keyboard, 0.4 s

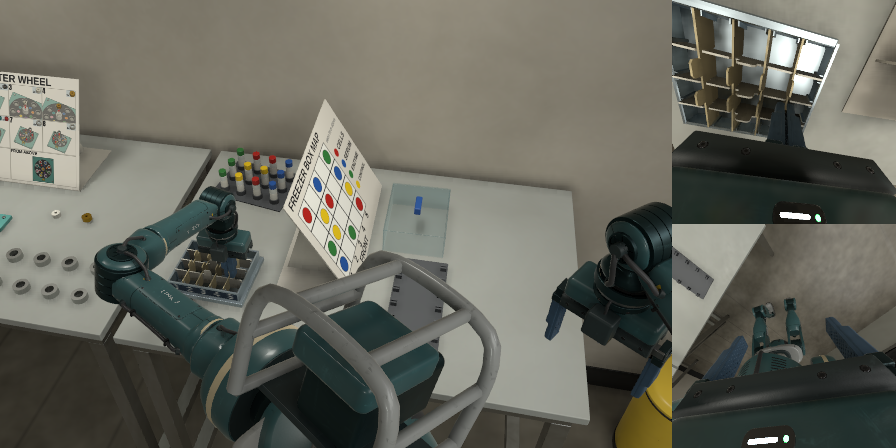R 311 676 479, 0 100 0, 69 0 -72, 110. L -265 1076 1010, 0 100 1, 97 0 -24, 1. Base. Camera 1122, -1 68 73, 100 2 0

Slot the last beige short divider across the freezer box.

L> z11
